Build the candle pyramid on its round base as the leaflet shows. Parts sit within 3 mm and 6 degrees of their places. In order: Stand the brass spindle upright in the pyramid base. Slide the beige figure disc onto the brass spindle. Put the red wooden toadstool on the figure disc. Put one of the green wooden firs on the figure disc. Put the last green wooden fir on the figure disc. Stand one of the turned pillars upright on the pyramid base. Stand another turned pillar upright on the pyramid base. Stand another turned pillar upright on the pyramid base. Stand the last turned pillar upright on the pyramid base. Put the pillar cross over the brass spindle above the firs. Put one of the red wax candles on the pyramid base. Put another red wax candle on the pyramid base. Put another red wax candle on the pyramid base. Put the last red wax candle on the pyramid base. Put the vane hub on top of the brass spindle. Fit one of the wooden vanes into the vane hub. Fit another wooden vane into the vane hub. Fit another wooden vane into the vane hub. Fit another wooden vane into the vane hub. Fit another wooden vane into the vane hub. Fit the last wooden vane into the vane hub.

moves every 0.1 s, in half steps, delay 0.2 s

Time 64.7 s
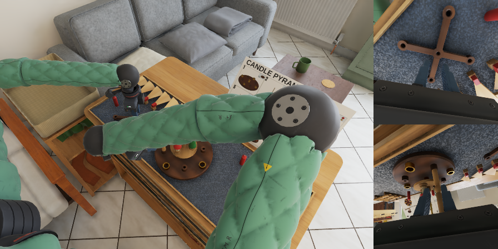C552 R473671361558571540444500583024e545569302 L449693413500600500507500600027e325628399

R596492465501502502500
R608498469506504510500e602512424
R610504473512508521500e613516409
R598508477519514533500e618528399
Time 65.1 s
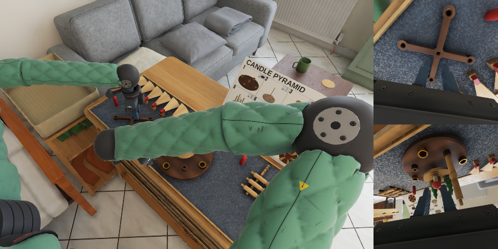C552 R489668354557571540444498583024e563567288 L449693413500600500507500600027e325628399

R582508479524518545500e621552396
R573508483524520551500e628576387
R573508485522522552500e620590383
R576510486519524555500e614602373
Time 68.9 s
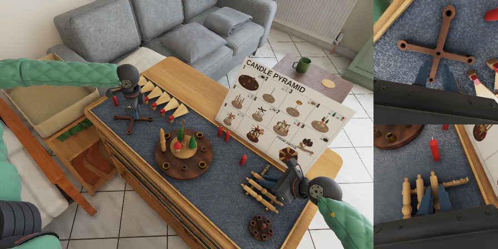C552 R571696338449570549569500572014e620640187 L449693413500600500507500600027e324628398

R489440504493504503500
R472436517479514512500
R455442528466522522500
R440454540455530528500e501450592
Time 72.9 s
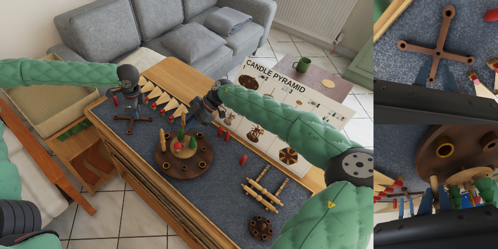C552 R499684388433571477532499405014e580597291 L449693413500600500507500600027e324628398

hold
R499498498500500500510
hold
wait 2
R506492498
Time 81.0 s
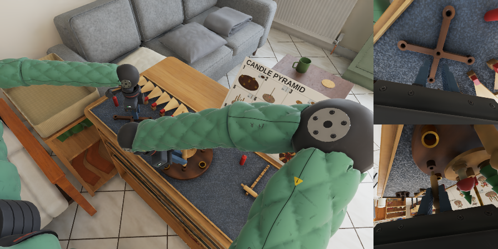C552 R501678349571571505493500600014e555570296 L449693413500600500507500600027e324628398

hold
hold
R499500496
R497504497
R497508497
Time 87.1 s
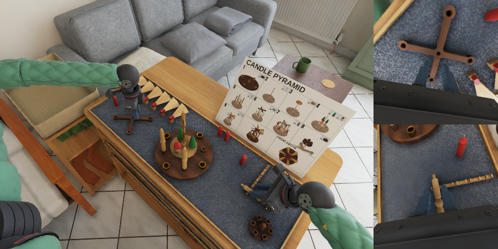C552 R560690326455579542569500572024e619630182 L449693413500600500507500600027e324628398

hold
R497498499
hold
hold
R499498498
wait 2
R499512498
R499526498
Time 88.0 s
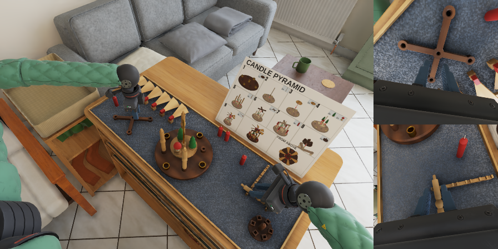C552 R560690326455579542569500572024e619630183 L449693413500600500507500600027e324628398

R499528498
R501524497
R501514497502500499500
R499506498502500499476
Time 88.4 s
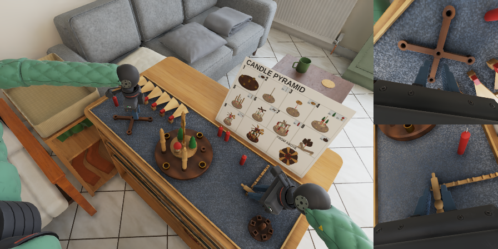C552 R560695326455579542569500572024e619633183 L449693413500600500507500600027e324628398

hold
hold
hold
R499496498
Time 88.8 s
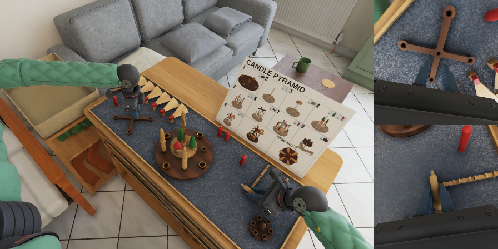C552 R560697326456579543569499573015e619633183 L449693413500600500507500600027e324628398

R499484498
R499472498
R496462501498502501500
R491456505495504504500e500480523
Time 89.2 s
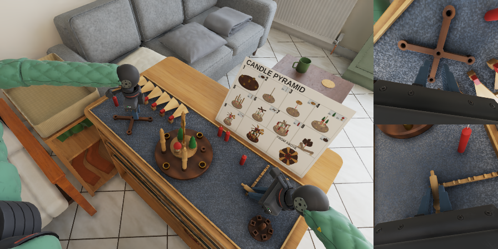C552 R560694326456579543569499572014e619632183 L449693413500600500507500600027e324628398

R481460518483514513500
R471464530469526525500
R463468538458534531500
R461472537452538531500e502468589
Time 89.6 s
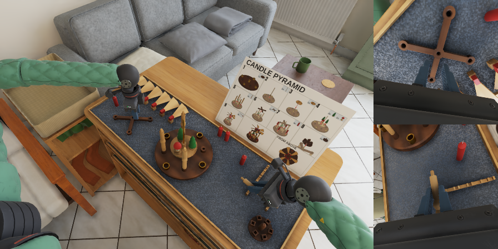C552 R556686330452579538576515564014e620627190 L449693413500600500507500600027e324628398

R459476537448540531500e499464592
R461478537449540528500e495466592
R461478537445540525500
R461478538445540523500
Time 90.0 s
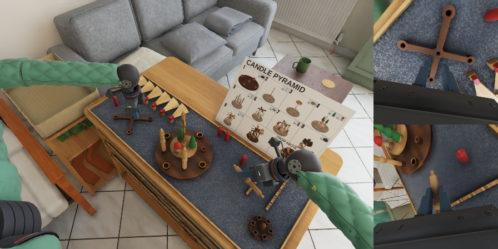C552 R548681339443579523581551527014e620619208 L449693413500600500507500600027e324628398

R459482539441540520500
R461482538443540518500
R461482538441538514500e475464595
R461484537440538512500e469462598
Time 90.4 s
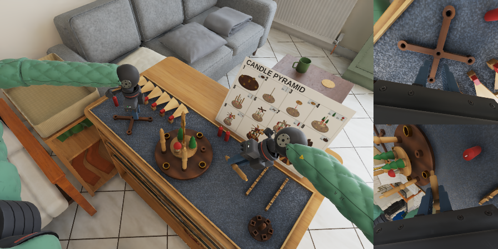C552 R539678348435576507573564477014e616612227 L449693413500600500507500600027e324628398

R459486539437536509500
R461486538438534507500
R461488538437534503500
R461490538438534500500
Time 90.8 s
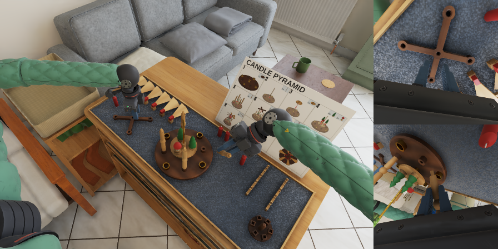C552 R530675357430570491556547431014e609603246 L449693413500600500507500600027e324628398

R462492536442530499500
R465498533448524499500
R472506528463516499500e462500573
R477514524478510498500
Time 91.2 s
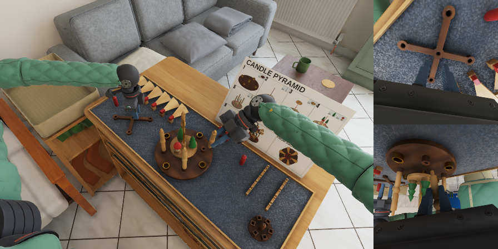C552 R522674365426564477537510408014e600598263 L449693413500600500507500600027e324628398

R488516513491506499500
R495516504498502501500
R499510498
hold
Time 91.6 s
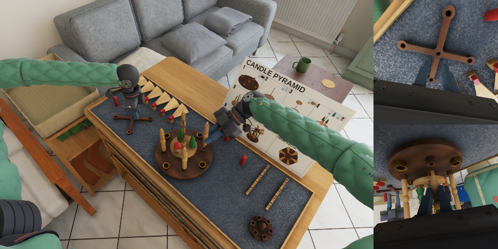C552 R519677369426562474533500405014e596598269 L449693413500600500507500600027e324628398

hold
hold
hold
R500498496
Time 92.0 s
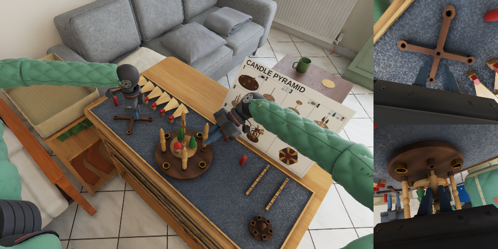C552 R519678369426562474533500406014e597599270 L449693413500600500507500600027e324628398

R502496495
hold
hold
hold
R499500498
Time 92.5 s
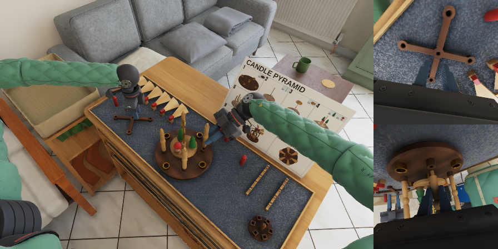C552 R519678369426562474533500406014e597599270 L449693413500600500507500600027e324628398

R499504496
R500508496499500498500
R501508497
R499508498500500500500
R499510496
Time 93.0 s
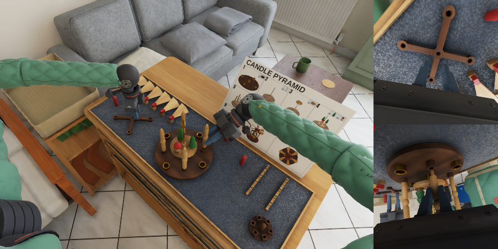C552 R519680369426562474533500406014e597600270 L449693413500600500507500600027e324628398

R501508497
R501508497
R501510497
R501510497
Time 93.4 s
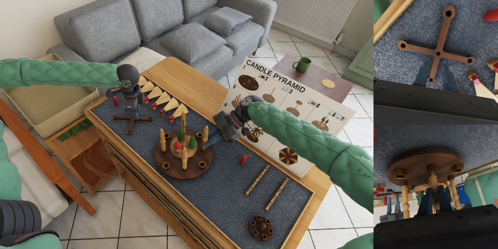C552 R519682369426562474533500406014e597601271 L449693413500600500507500600027e324628398

R501506497
hold
hold
R500500496500500500510
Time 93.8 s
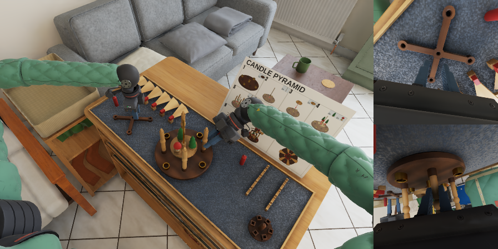C552 R519684369426562474533500406014e597602271 L449693413500600500507500600027e324628398

hold
hold
hold
R500494500 L501498497
R507488502 L499508498
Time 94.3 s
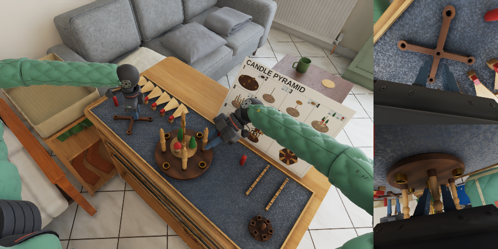C552 R519685369425561474533500406024e597603271 L449693413500600500507500600027e324628398

R519480504 L497520499
R530472506 L499524498
R536466505501500497500 L501524497
R542458488503500490500e497470486 L501514497
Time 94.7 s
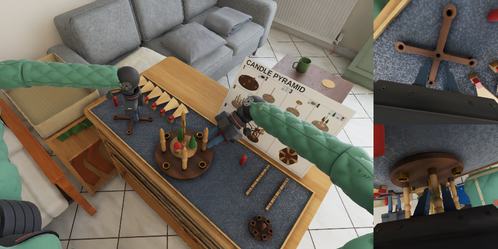C552 R522682370426562474533500406024e597602271 L449697413500600500507500600027e324629398

R547448465506498483500e499446464 L499506498501500502473
R550438440511498472500e500424438
R552438424514498465500e497412420
R551436416515498462500e491408411
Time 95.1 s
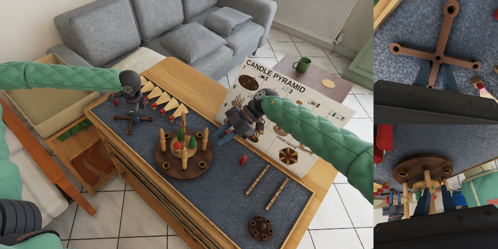C552 R533671364434572477533500406024e598589260 L449700413499600500507500600015e325630399

R550436412515498460500
R549438410513498461500e494434400
R544440414513498463500e503462402
R538450425510498470500e501472418 L501484497
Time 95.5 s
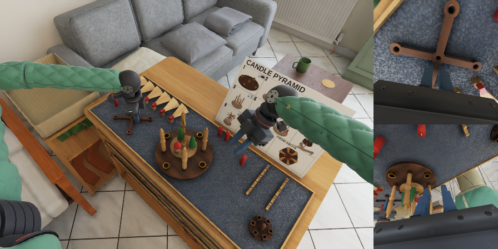C552 R543658345458589485534501406024e596570236 L449700413499600500507500600013e325630399

R530458439507498478500e494474440 L503470497500498500500
R520470456503498486500 L511448489500490500500
R510480470502500493500 L524428480500476500500
R505490485 L540414470500454500500e539460517
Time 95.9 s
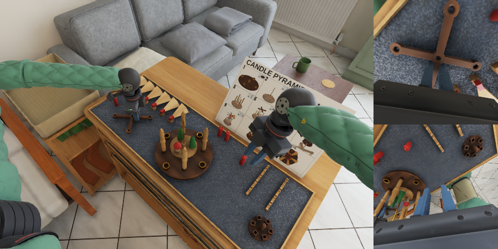C552 R550650333473596491535501407024e596565221 L449696413499600500505500600013e325629399

L551406461500436500500e553448520
L557402454500426500500
L560404451500422500500
L560408451500422500500
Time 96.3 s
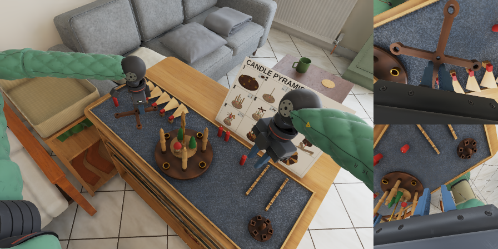C552 R551648331475596491535501406024e596564217 L460675405500600500461500592013e334619402

L562410450500424500500e572436515
L564412450500424500500e573430511
L565410447500420500500e578430507
L563416448499424498500e574434502
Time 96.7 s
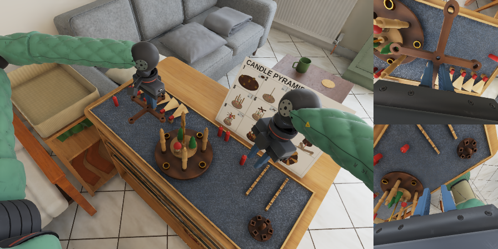C552 R550648331475596491535500406024e596563217 L472658396499600500421499561013e345609405

L563420448499428498500e576432497
L559430452500442500500e573440495
L551444459500462500500e565454496
L539468468500480500500e553470499
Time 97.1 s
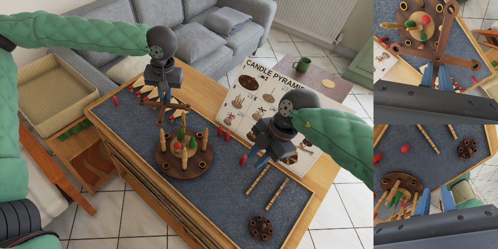C552 R550648331475596491535500406024e596563217 L486641385500600500401500510013e360593404

L529490476e544486502
L516520485e529506508
L507540491e517516511
L500540496499500498500e512520510
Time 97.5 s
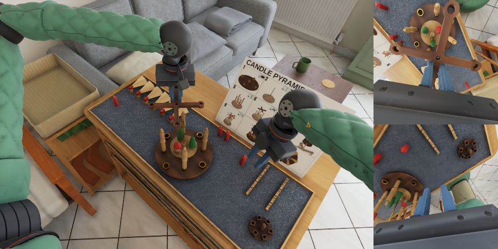C552 R551648331475596491535501406024e596563217 L495637379499600500400499497013e371585404

L499526498e510516509
L499512498e509512507
Le510506505
hold
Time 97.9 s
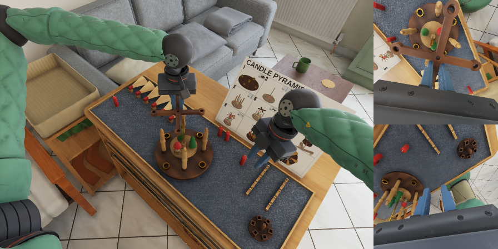C552 R550648331475596491535501406024e596563217 L495644379500600500400500497013e371588405

hold
hold
L502498495
L508498493
L509500490
